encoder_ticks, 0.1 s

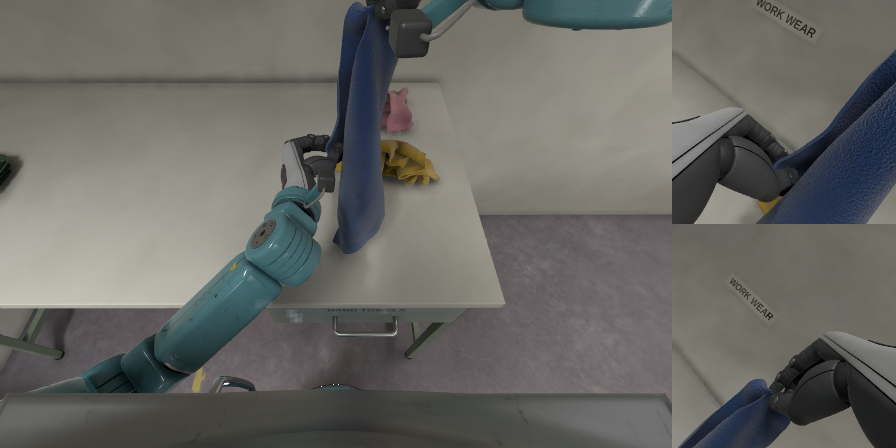R joints 118 39 -92 131 -140 72 -93, 478 -47 1277, 54 20 -82, 77 28 57, 0, tips 15 42 123, 21 53 125, 4 52 123. L joints 17 10 -48 117 -39 -61 130, 498 0 1062, 69 -68 -26, -71 -71 -1, 0, tips 15 -44 122, 18 -56 124, 4 -55 124. Torso joints 381. Base. Head 0 57. Camera 115 0 1424, 54 0 -84, 0 -100 0
3385,2491,999,3543,455,2865,986,0,15,42,123,21,53,125,4,52,123,2246,2157,1501,3379,1609,1351,3525,0,15,-44,122,18,-56,124,4,-55,124,381,0,0,2048,2048,2699

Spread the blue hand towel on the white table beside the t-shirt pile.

3385,2491,999,3543,455,2865,986,0,19,69,110,20,34,115,5,46,120,2246,2157,1501,3379,1609,1352,3525,0,19,-67,110,19,-39,116,5,-48,120,381,0,0,2048,2048,2699
